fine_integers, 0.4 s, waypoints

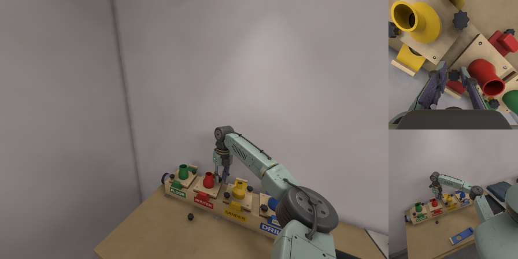R 809 173 132, 1 0 -100, -63 77 0, 30. Base. Camera 239 42 570, 85 43 -29, 45 -89 0
80891,17278,13231,-10567,29527,-14,2985,0,0,0

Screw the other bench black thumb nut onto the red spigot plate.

82943,19875,13031,-10577,29627,43,2978,22,-2,-10
